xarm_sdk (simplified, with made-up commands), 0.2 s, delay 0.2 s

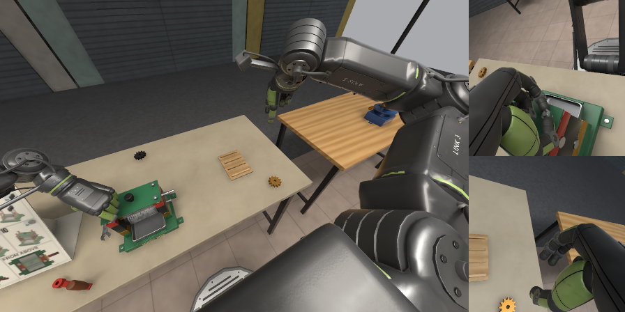R 415 -335 1156, 1 1 -100, 82 -57 1, 38, tips 15 21 124, 23 74 125, 6 73 125, -10 40 66, -21 39 59. L 431 207 954, 0 0 -100, 68 74 0, 1, tips 18 -35 105, 19 -58 108, 7 -43 69, -9 -40 61, -21 -40 55. Base. Head -28 47. Camera 94 -38 1422, 60 -32 -73, -47 -88 0
right.set_servo_cartesian([414.8, -334.9, 1155.6, 179.7, -0.6, 55.1])
right.set_gripper_position(337)
right.move_thumb(15.3, 20.6, 124.4)
right.move_index(23.4, 73.8, 125.1)
right.move_middle(6.2, 73.5, 125.2)
right.move_ring(-9.6, 40.1, 66.2)
right.move_little(-21.0, 39.5, 59.3)
left.set_servo_cartesian([431.2, 206.7, 953.7, -179.9, 0.0, 137.4])
left.set_gripper_position(6)
left.move_thumb(17.9, -34.8, 105.4)
left.move_index(19.4, -57.5, 107.6)
left.move_middle(6.7, -43.2, 68.9)
left.move_ring(-9.5, -40.2, 60.8)
left.move_little(-20.7, -39.8, 54.7)
base.move(0.0, 0.0, 0.0)
head.move(-28.0, 47.0)

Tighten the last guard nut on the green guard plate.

right.set_servo_cartesian([414.3, -335.1, 1155.7, 179.7, -0.6, 55.1])
right.set_gripper_position(335)
right.move_thumb(15.1, 20.7, 124.4)
right.move_index(23.3, 73.7, 125.0)
right.move_middle(6.2, 74.0, 125.2)
right.move_ring(-9.6, 40.2, 65.8)
right.move_little(-20.8, 39.5, 59.4)
left.set_servo_cartesian([429.0, 206.0, 953.9, -180.0, -0.3, 84.1])
left.set_gripper_position(0)
left.move_thumb(18.9, -42.2, 102.1)
left.move_index(20.7, -48.5, 103.3)
left.move_middle(6.7, -43.2, 65.9)
left.move_ring(-9.5, -41.2, 57.2)
left.move_little(-20.7, -39.8, 52.7)
